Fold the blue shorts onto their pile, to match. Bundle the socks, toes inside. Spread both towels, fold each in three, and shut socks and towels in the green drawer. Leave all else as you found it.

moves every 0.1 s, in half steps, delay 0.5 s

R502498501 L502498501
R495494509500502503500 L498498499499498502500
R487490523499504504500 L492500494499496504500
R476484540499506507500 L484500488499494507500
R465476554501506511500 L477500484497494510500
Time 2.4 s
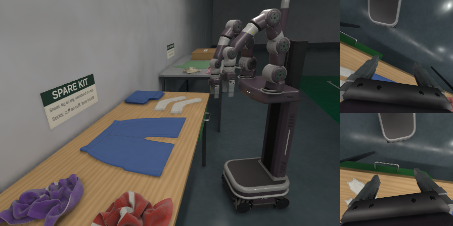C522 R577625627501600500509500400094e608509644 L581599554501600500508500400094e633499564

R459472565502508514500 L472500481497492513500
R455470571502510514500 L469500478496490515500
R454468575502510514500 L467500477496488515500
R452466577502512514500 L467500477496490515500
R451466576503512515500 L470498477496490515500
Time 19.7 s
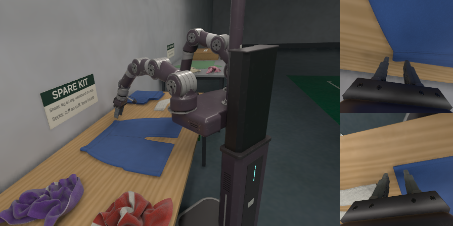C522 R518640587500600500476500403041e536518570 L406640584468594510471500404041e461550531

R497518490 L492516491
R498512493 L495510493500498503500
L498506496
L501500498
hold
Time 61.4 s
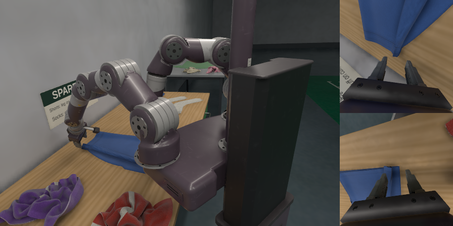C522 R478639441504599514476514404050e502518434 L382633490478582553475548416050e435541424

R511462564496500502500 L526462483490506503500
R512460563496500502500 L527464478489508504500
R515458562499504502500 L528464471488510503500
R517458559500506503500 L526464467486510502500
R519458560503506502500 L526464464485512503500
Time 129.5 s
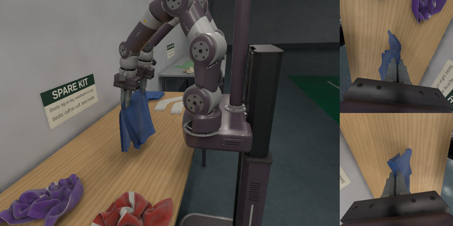C522 R461578509480598505595520476007e529483510 L449579463480598505405479524007e510484429

B505467498
B506461498
B507456498
B508451497
B509446496
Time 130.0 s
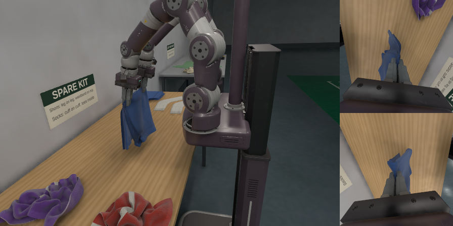C522 R462578517480598505595520476007e530483519 L450579471480598505405480524007e510484437

B510442496
B510439497
B511436497
B511433496
B511430495
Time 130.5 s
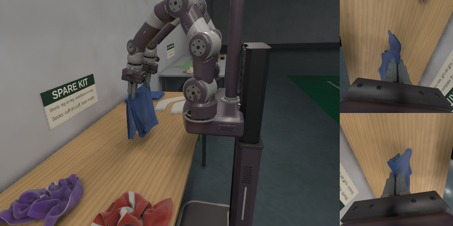C522 R465578543480598505595520475007e533483544 L452579497480598505405479525007e512484463

B511428496
B512428496
B512428496
B512427496
B512428496
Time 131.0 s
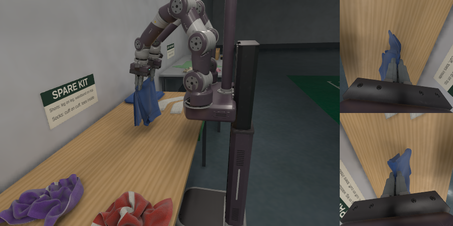C522 R468578580481598505594520474007e536483580 L455579534480598506406480526007e515484499

B511430496
B511431496
R502496497502500501500 B511433496
B510437496
B509441496
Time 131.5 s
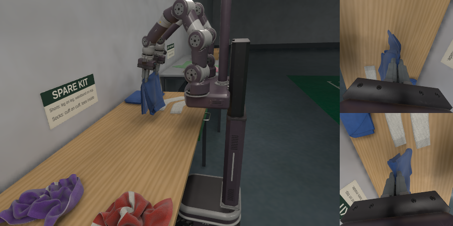C522 R473578621481598506594520472007e541483620 L459579576480598506406480528007e518484539

B509444497
B509449497
B508454497
B507459497
B506464498
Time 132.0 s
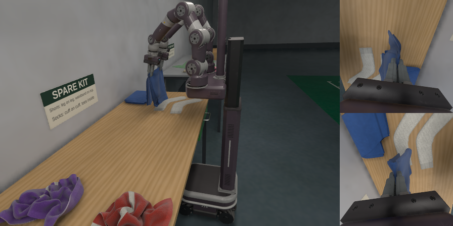C522 R479578658480598506593521471007e547483655 L464579613480598506407480529007e522484575

B505470499
B504476499
B503482499
B502489499
hold
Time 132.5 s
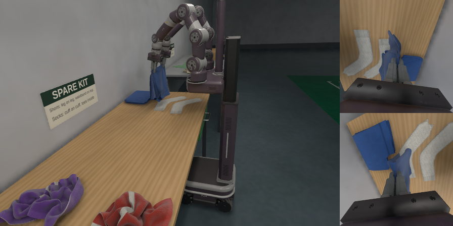C522 R482578684480598506593521470007e550483680 L467579639480598506407480530007e525484600

hold
hold
hold
hold
hold
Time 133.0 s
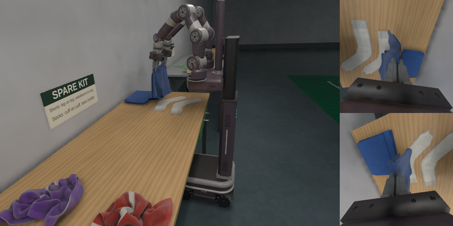C522 R484578692480598506593521470007e552483688 L468579647480598506407480530007e526484608

hold
hold
hold
hold
hold
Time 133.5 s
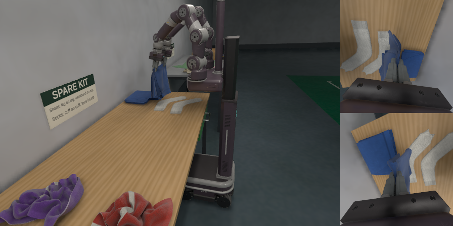C522 R484578692480598507593521470007e552483688 L468579647480598506407479530007e526484608

hold
hold
hold
hold
hold
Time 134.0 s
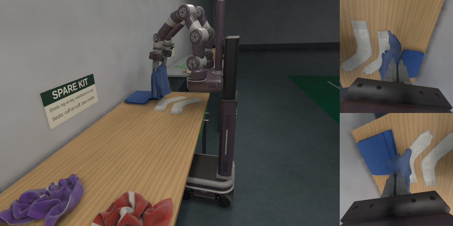C522 R484578692480598507593521470007e552483688 L468579647480598506407479530007e526484608

R499498507 L501498506
R498498516 L500498516
R496498525502498501500 L499498524502498501500
R494496533500498503500 L497496530
R493496538500498503500 L496496535502498501500
R492498539 L496498538
R492498539502498501500 L496498538502498501500
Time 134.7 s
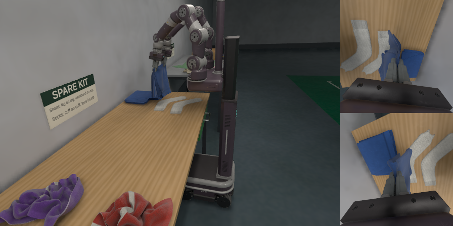C522 R483578693480598507593521470007e551483688 L468579648481598506407480530007e525484609

R492496539 L495498539503498502500
R492496539502498501500 L495498539503498502500
R492496539500498503500 L496496538502498501500
R492496539500498503500 L496496538502498501500
R492498539503498502500 L496498538502498501500
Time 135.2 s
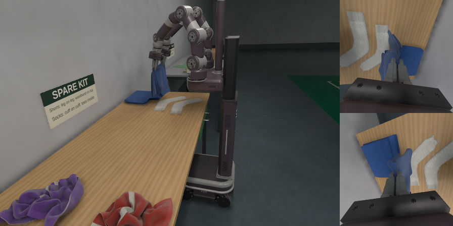C522 R481578703479598506594522472007e549483691 L467578658480598506406479528007e522486614

R492498539503498502500 L496498538503498502500
R492496539 L497496536503498502500
R494496541500498503500 L497496536502498501500
R490498538 L494498536500498503500
R487504530502498501500 L488504529
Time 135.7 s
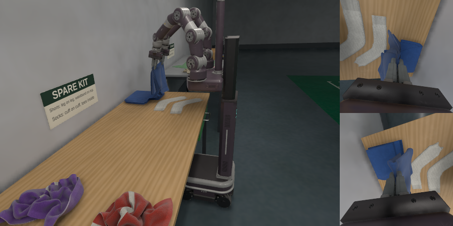C522 R478578714478597506594523474007e546484695 L465578668479597507406478526007e519488620

R481510521503498502500 L481510521503498502500
R477516513 L477516510
R477516507500500503500 L476518504500500503500
R480514502500500503500 L480516502
R486510502 L486510502500500503500
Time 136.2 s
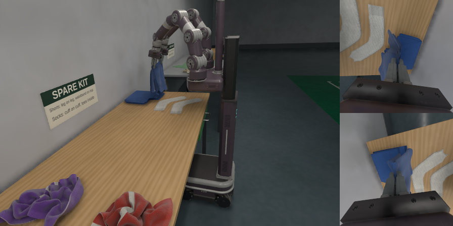C522 R474578724477597505594524476007e542486699 L463579678477597507406476524007e516491627

L493504499
hold
hold
R501498498 L502496497
hold
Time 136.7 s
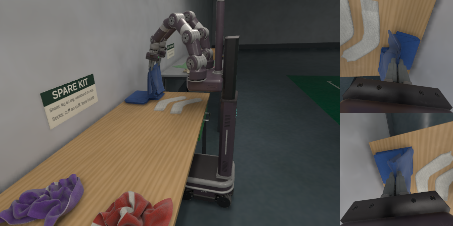C522 R469583727475597506594525477007e536489701 L457584681476597508406475524007e511495630

hold
hold
R500496497
hold
hold
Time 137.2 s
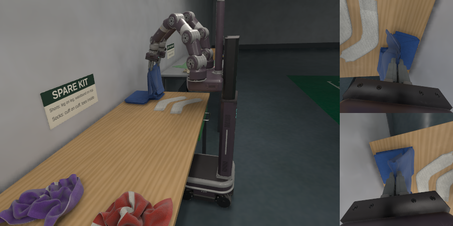C522 R468583727475597506594526477007e536489702 L456584681476597508406475524007e511495630

hold
hold
L502498497
hold
hold
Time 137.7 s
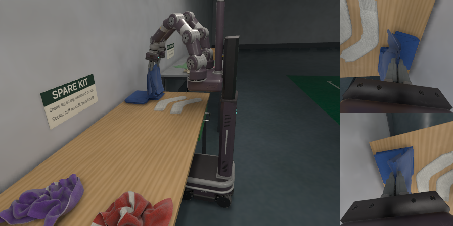C522 R468583727475597506594526477007e536489702 L456584681476597508406475524007e511495630

hold
hold
hold
hold
hold
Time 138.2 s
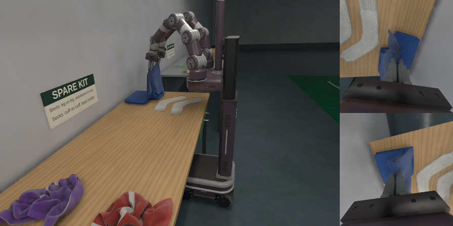C522 R468583727475597506594526477007e536489702 L456584681476597508406475524007e511495630

hold
hold
hold
hold
hold
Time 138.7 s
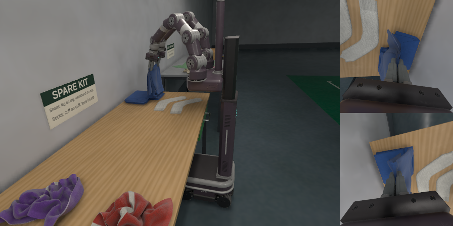C522 R468583727475597506594526477007e536489702 L456584681476597508406475524007e511495630

hold
hold
hold
hold
hold
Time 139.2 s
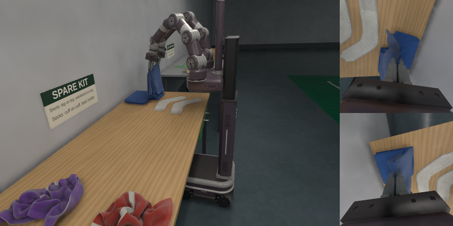C522 R468583727475597506594526477007e536489702 L456584681476597508406475524007e511495630

hold
hold
R498504499 L497504498502500501500
R493512499 L491512498503498502500
R486520499 L483520499503498502500
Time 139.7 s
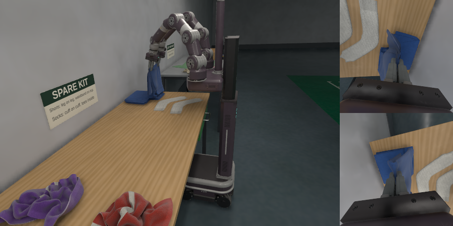C522 R468583727475597506594526477007e536489702 L456584681476597508406475524007e511495630

R482526501501500498500 L480526500503500502500
R480532502 L479532501503500502500
R480534502 L479534501503500502500
R480536502500500503500 L480534502503500502500
R482536504 L480536502502500504500
R478534506502500504500 L478534503
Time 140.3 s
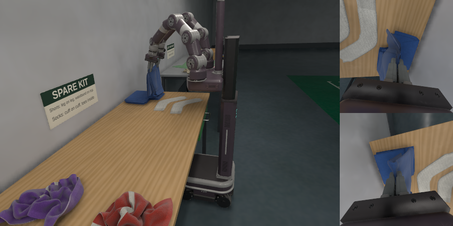C522 R466587727475597506594525477007e531492703 L454587681475596510406473522007e508497632

R476532504 L476532504
R473530505500500503500 L473532505500500503500
R471528505 L471530505
R469528507 L468528505
R469526507 L468526505
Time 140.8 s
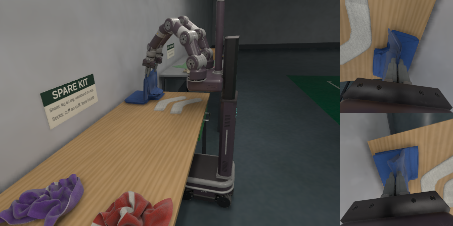C522 R460597729476597506594525477007e523498706 L448597682474596511407472522007e503503635

R469526507 L468526505503500502500
R469526507502500504500 L469526507
R471526508 L469528507
R471526508 L471528505500500503500
R468526508 L471528505
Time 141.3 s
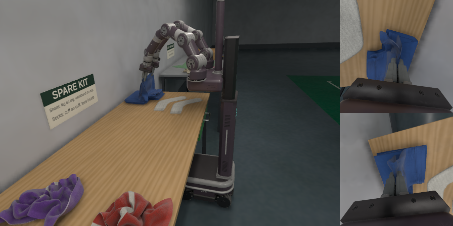C522 R451606731475597506594526477007e515506708 L439606684473596511407471522007e496511639

R469528507 L468526505
R469528507500500503500 L468526505500500503500
R469526507 L469528507
R471526508 L469528507
R471528508502500504500 L471528505502500504500
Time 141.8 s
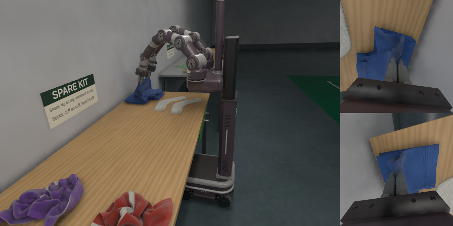C522 R443614733474596507593527477007e508516711 L431614686472595512407470522007e489520642

R469528507 L469528504
R469526507 L468526505
R471526508 L469528507
R471528508 L471528505
R472530506500500503500 L471528505502500504500
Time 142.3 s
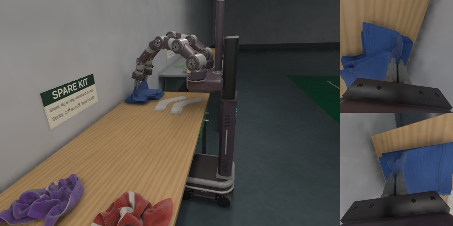C522 R434622735473596507593528477007e502526712 L422623689471595512407469522007e484531644

R472528506502500504500 L472530503
R475526506 L472528503
R475524506 L475526503
R482520504500500503500 L480520502500500503500
R489516504 L486514502
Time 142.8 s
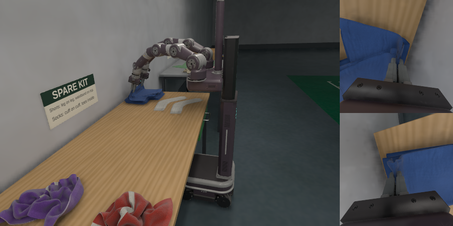C522 R425630737472596507593529477007e496539714 L413631691470595513408468522007e479545645

R496506502 L494506501
hold
hold
hold
R501498498 L501498498
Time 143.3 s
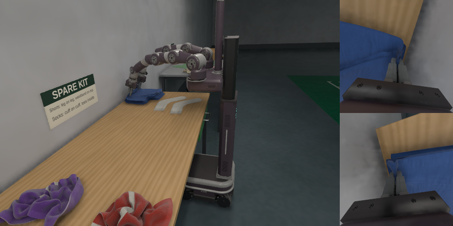C522 R418637739470595507592531477007e494551714 L406638692469594514408467522007e476559646

hold
hold
hold
R503500500 L502500497502500501510
R500502500501500498509 L501502496502500501509
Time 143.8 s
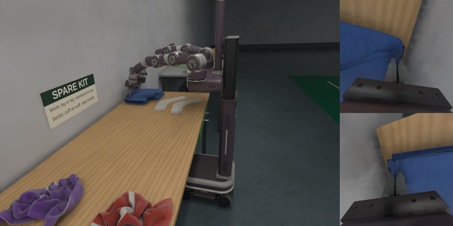C522 R418638739470595507592531477007e494552714 L406638693469594514408466522007e476560646

L500500497
R500500500502500501513 L500496500500500500508
hold
hold
R501496498
R501496498
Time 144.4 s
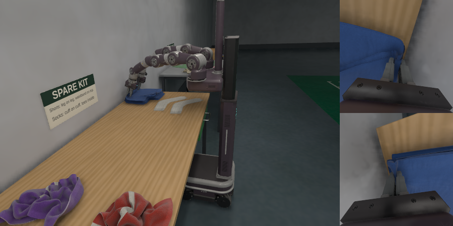C522 R417638739470595507592530477016e494553714 L405639693468594514409466522016e476560645

hold
hold
hold
hold
R504496498
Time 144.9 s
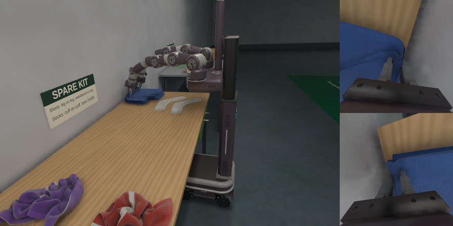C522 R417638739470595508592531477023e494553714 L405638693468594514408466522024e476561646

L505498497
hold
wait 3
R504484498500500500503 L504482498502498501503
R507468498502500501507 L507466498503498505506
R511452496500502503500 L509450495504500508500
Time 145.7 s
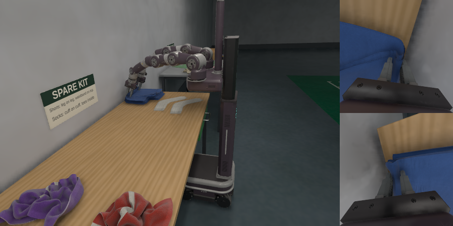C522 R417638739470595508592531477023e494552714 L405638693468594514408466522024e476560646

R516444492499506504504 L516442490505496507504
R527446491495516503500 L524444476506486499500
R540454488490526500504 L535454462507478495505
R547458486488532499500 L539458454507474491500
R548460487488534499505 L540458452507472488504
R548460487488534499500 L541460451506470489500
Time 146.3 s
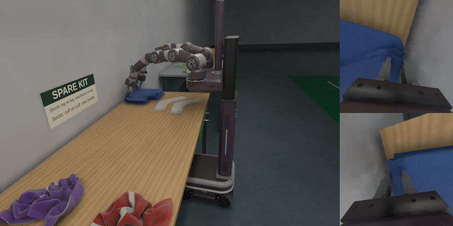C522 R418631739468594508591533476034e496542714 L406631692465592516410462520035e478546645

R547460486488534496504 L541460451506470489504
R547460486488532496500 L540460452507472488500
R547458486488532499503 L539460454507472488503
R547460486488534499500 L539462454506472489500
R546462483490534497500 L540464455504474488500
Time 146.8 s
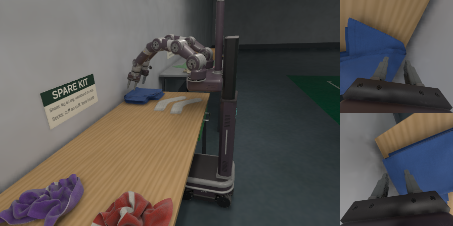C522 R429619736469595508581531451043e502524712 L416619682466593515406466497043e483526639

R544466479490534497500 L538466458504476488500
R545468475491534495503 L538470458503476490503
R545468472489534494500 L538472461503476490500
R544466473489534494500 L538472461503476490500
R544466473491534495500 L536472460501476488500
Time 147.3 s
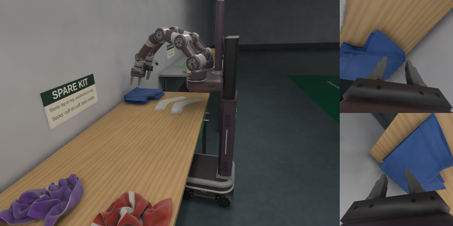C522 R442609733473596507562523425050e511511709 L426609670471595513407476471050e490511631

R544468473491534495503 L538472461501476488503
R544468473491534495500 L538470461503476490500
R544468473491534495500 L538470461503476490500
R544466473490534497500 L538472461503476490500
R543466475490532497503 L537472463503478490503
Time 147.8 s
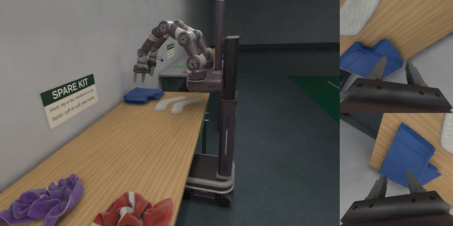C522 R453600726479597507536514408053e519501704 L436601660477597510414485450053e497502624

R541470476491530495500 L536472464503478490500
R537472476492528497500 L530476468503480490500
R530478481494524498500 L525480474502484491500
R523484487495518496500 L520484480501488493500
R513490493 L510492490500494497500
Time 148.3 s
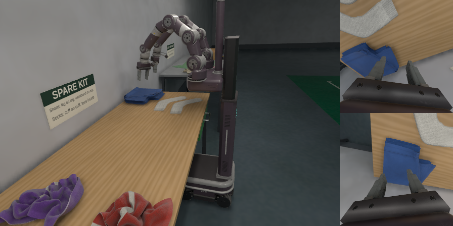C522 R465592720483598505506506400059e529493700 L446594650484598509426494433060e505494617

R504496498498502499500 L502498497
R500498500
L503498500
B499500500
B492500500
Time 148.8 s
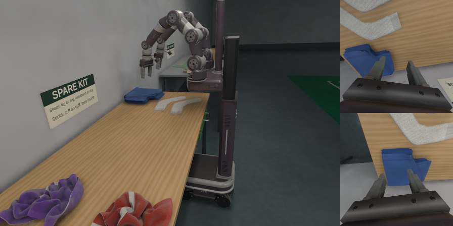C522 R473586715487599503484501401059e535489698 L453588643489599509437500422059e510491613

B479501501
B464502501
B452502501
B444502501
R504498498 B441502502
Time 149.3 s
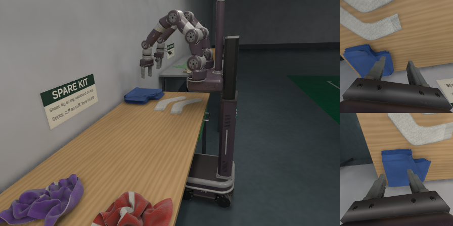C522 R473586715487599502484500401059e536489697 L453588643489599509437500422059e511491612

B443502502
B450502502
B460502501
B473501501
B488500500
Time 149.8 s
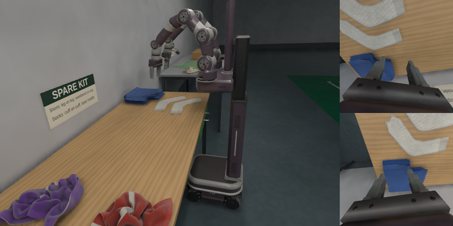C522 R496585706487599502485500401059e560489688 L476588634489599509438500422059e535490603

hold
hold
hold
hold
hold
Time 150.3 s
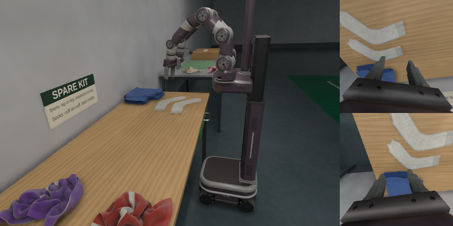C522 R516585698486599502485500401059e577489682 L497588626489599509438500422059e553491597

hold
hold
hold
R501508498500496500500 L497508500500506500500
R505520497501492498497 L493518502498514499497
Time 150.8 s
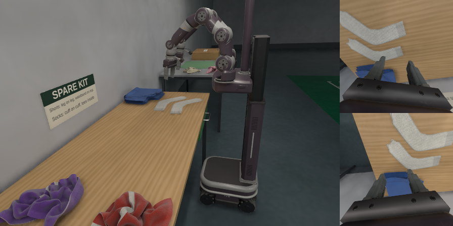C522 R515586699487599502485500401059e577489682 L495588627489599509438500422059e552491597

R507532498501488498500 L488530503497520500500
R505542497500484497500 L481540505497526500500
R505548497501482496500 L477546507496530499500
R505550497501480496496 L477548507496532499497
R507552495501480496500 L475548506496532499500
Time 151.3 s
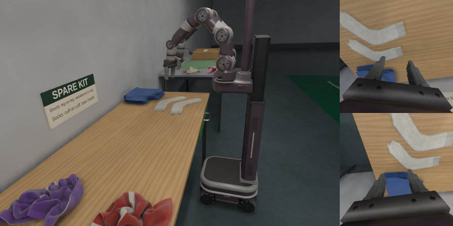C522 R515587699487599502487500401059e576490683 L495590627490599509435500424059e550492598

R508552496501480496500 L475548506497532500500
R508552496501480496500 L478548506497532500500
R507552495500480497496 L478550506496532499495
R507552495501480498500 L475550506496534499500
R508552496502480497500 L474550507497534500500
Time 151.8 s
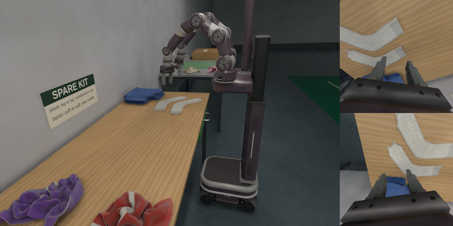C522 R516600698491600501503501400052e569495685 L489602629494600507418499443053e539500603

R507552495501480496500 L477548507496532502500
R507552495501480496496 L477548507494532501496
R507550498501480498500 L475548506496532499500
R508550496500480497500 L475548506497532500500
R507548495501482496500 L478546506497530500500
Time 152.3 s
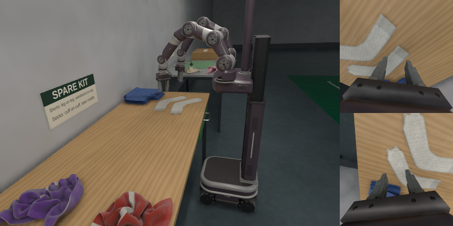C522 R517615697494600500522501402048e561503686 L482616631498600505404499472048e529512607

R505544497502484497497 L481540505497528500500
R504534498501486498500 L485532503497522500500
R504524498500490500500 L489524501497516500497
R504512498 L494512501499510502500
R504502498500498500500
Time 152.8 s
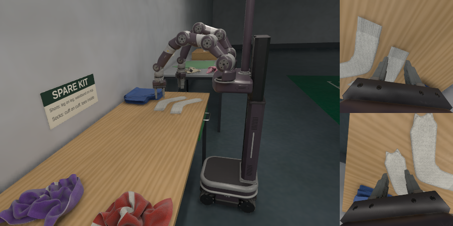C522 R519629696499600499540500408044e553513688 L475629633500600502400500502044e520525611

hold
hold
hold
hold
hold
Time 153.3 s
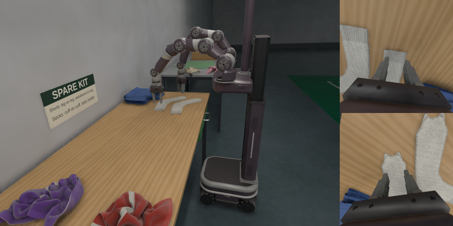C522 R519636696500600500548500412041e550517688 L471636633500600500402500518041e518532612

hold
R500500500 L500498503
hold
L500498500
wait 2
R502506501 L503506500
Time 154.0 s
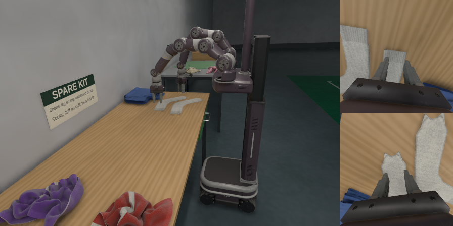C522 R519636696500600500549500413041e550517688 L471636634500600500402500518041e518532612

R503514502 L504514498
R505524504 L506524499
R503530505 L506530499
R503534505 L506534499
R503532505 L506532499
R505526504 L504526501
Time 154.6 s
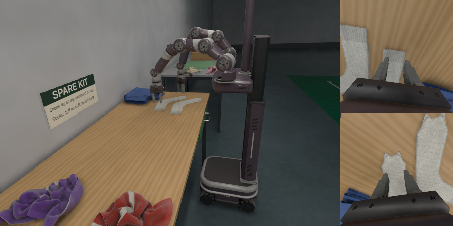C522 R519637696500600500549500413041e549519689 L471637634500600500402500518041e517533613

R503518502 L504518498
R503510500 L503508500
hold
hold
L501498498
